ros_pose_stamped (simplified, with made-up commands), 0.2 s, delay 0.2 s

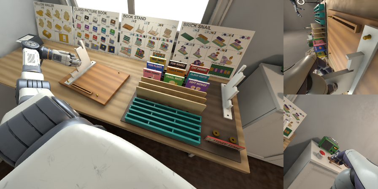R 501 -405 198, 53 0 -85, 85 0 53, 96, tips 15 -12 123, 21 106 124, 4 106 125, -13 107 122, -28 104 102. L 363 747 105, 78 10 -62, -11 99 2, 7, tips 16 -35 124, 24 -57 125, 6 -56 125, -10 -42 56, -22 -42 51. Base. Head 37 52. Camera 110 44 571, 49 36 -79, 60 -80 0
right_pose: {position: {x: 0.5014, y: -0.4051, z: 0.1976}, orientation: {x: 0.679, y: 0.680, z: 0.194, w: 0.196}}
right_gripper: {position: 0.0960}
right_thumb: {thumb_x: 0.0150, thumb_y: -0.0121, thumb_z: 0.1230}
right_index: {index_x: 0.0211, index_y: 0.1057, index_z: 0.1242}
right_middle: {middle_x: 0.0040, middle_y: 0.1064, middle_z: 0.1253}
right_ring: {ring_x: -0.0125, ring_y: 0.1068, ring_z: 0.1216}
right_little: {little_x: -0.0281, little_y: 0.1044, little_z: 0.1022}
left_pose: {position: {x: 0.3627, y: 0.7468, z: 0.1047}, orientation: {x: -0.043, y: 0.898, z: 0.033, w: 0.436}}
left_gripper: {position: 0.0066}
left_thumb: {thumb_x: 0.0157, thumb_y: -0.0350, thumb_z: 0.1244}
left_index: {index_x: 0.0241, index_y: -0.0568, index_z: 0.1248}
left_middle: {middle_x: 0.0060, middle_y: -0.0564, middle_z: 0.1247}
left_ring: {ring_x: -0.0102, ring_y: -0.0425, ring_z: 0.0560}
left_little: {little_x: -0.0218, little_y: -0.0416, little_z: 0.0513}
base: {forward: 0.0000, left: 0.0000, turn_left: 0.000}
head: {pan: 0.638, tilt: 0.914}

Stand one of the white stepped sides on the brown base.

right_pose: {position: {x: 0.5015, y: -0.4050, z: 0.1976}, orientation: {x: 0.679, y: 0.681, z: 0.193, w: 0.196}}
right_thumb: {thumb_x: 0.0149, thumb_y: -0.0120, thumb_z: 0.1231}
right_index: {index_x: 0.0211, index_y: 0.1056, index_z: 0.1242}
right_middle: {middle_x: 0.0039, middle_y: 0.1063, middle_z: 0.1253}
right_ring: {ring_x: -0.0126, ring_y: 0.1067, ring_z: 0.1216}
left_pose: {position: {x: 0.3628, y: 0.7468, z: 0.1037}, orientation: {x: -0.043, y: 0.898, z: 0.033, w: 0.436}}
left_gripper: {position: 0.0164}
left_thumb: {thumb_x: 0.0154, thumb_y: -0.0291, thumb_z: 0.1245}
left_index: {index_x: 0.0239, index_y: -0.0629, index_z: 0.1249}
left_middle: {middle_x: 0.0062, middle_y: -0.0625, middle_z: 0.1248}
left_ring: {ring_x: -0.0106, ring_y: -0.0420, ring_z: 0.0564}
left_little: {little_x: -0.0211, little_y: -0.0407, little_z: 0.0521}
base: {forward: 0.0000, left: -0.0001, turn_left: 0.000}
